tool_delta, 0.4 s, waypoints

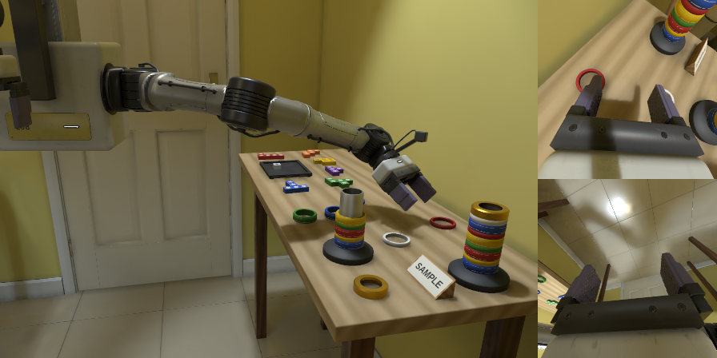R -468 120 690, 0 100 0, -100 0 -3, 94. L 335 319 863, 53 57 -62, -76 -1 -65, 72. Base. Camera 394, 0 31 95, 100 -1 0

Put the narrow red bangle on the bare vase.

L509430537510501494500 B500500500
